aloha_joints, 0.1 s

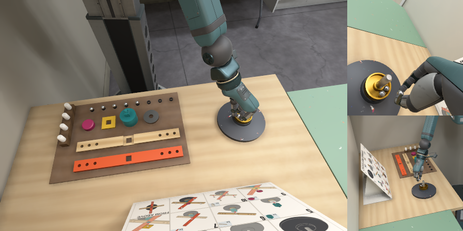R joints -53 72 75 -4 0, 449 549 84, 0 0 -100, 60 80 0, 1, tips 15 36 124, 16 60 126, 6 45 63. Torso joints 820. Base. Camera 774 392 605, -51 -9 -86, -9 99 -5
[-0.932, 1.264, 1.302, -0.066, 0.003, 0.02, 0.015, 0.036, 0.124, 0.016, 0.060, 0.126, 0.006, 0.045, 0.063, 0.820, 0.000, 0.000, 0.000]

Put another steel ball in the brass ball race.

[-0.931, 1.268, 1.295, -0.070, 0.004, 0.00, 0.016, 0.047, 0.120, 0.017, 0.050, 0.122, 0.006, 0.045, 0.062, 0.820, 0.000, 0.000, 0.000]
